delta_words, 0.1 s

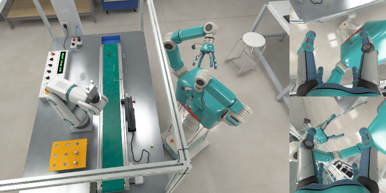R 354 876 791, -14 63 -77, 97 26 4, 126, tips 0 -72 123, 72 0 123, 0 72 123, -72 0 123. L 294 999 624, 0 100 0, -60 0 80, 126, tips 0 73 123, 73 0 123, 0 -73 123, -73 0 123. Camera 1596, -1 84 55, 100 1 0

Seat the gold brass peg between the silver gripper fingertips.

R left 4 down 8 away 1 ccw 4 tipleft 3 close 18t500512500i488500500m500488500r512500500 L down 1
